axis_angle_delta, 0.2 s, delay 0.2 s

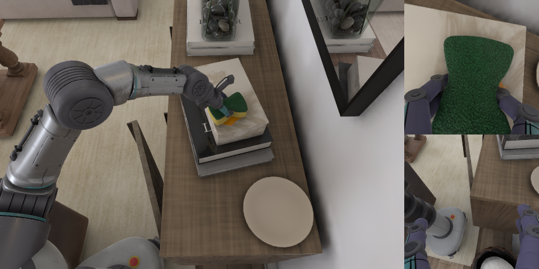R 298 -47 235, -20 71 -68, 95 30 3, 83, tips 0 -50 96, 8 49 97, -8 49 97. L 415 454 166, 53 22 -82, 39 -92 0, 27, tips 0 20 95, 8 -19 97, -8 -19 96. Camera 361 59 723, -2 49 -87, 100 2 -1

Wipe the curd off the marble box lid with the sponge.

right position: 0.0 0.0 0.0
left position: 0.1 0.0 -0.3; gripper: 1.2; thumb: 0.0 -1.3 -0.4; index: 0.0 1.1 -0.3; middle: 0.0 1.0 -0.3
